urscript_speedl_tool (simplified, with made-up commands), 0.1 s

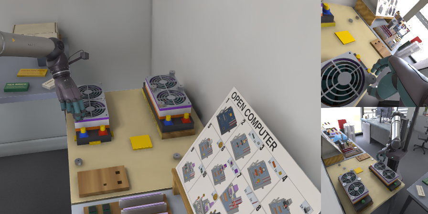R -279 749 1105, 0 100 0, 55 0 -84, 37, tips 13 21 124, 24 73 125, 7 73 125, -10 41 59, -21 39 54. Base. Camera 848, 1 54 84, 100 -2 0

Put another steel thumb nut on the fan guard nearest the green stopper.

speedl(in_tool([0.000, 0.000, 0.000, 0.00, 0.00, 0.00]), a=5)
rq_move(157)
set_thumb([0.000, 0.000, 0.000])
set_index([0.000, 0.000, 0.000])
set_middle([0.000, 0.000, 0.000])
set_ring([0.000, 0.003, 0.013])
set_little([0.000, 0.000, 0.000])
set_base([0.000, 0.000, 0.00])
